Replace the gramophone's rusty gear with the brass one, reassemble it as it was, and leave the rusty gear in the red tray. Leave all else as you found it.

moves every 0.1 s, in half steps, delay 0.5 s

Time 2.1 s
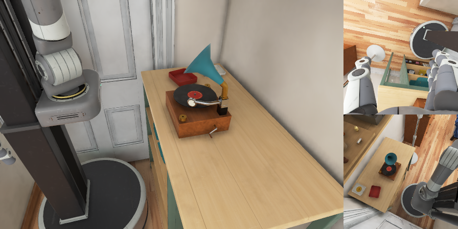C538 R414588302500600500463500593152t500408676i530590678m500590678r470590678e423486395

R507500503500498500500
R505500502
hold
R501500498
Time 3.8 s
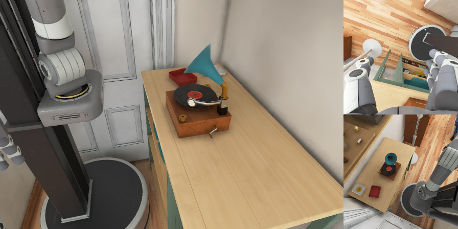C538 R424588307500600500439500579137t500418677i530579679m500579679r470579679e422484400

R574498544503424499500t500508499i500488500m500488500r500488500
R574500544500424500500t500509499i500488500m500488500r500488500
R574500544497424497500t500509499i500488500m500488500r500488500
R573498543496426494500t500510500i500488500m500488500r500488500
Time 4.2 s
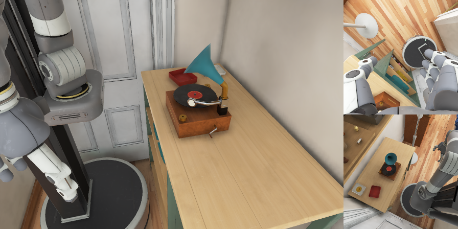C538 R441588316499600499405500532117t500426676i530566678m500566678r470566678e418482406

R571498543494426493500t500511500i500488500m500488500r500488500
R571498543491426490500t500511500i500488500m500488500r500488500
R571498543489426484500t500511500i500495500m500495500r500495500
R567498541489426480500t500512500i500495500m500495500r500495500
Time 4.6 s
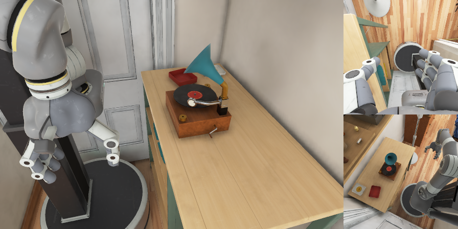C538 R457588326500600499404500473094t500435676i530551678m500552678r470552678e416482409

R567498541492428479500t500512500
R566498538495430476500t500512500
R562500537497432472500t500503500i500498500m500498500r500498500
R558500532500436471500t500501500i500499500m500499500r500499500
